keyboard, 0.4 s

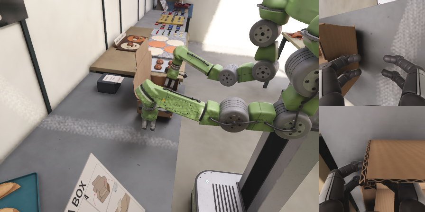R 96 685 1164, -22 97 5, -14 2 -99, 4, tips 19 -11 130, 18 9 130, -18 8 129, -18 -13 130. L 5 624 758, 7 88 46, -16 47 -87, 46, tips 19 31 131, 18 -31 131, -18 -31 131, -18 31 131. Base. Camera 697, 4 58 81, 100 -7 0

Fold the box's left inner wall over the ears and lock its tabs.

R> x4 L> d10 f1 w60 i8 l1
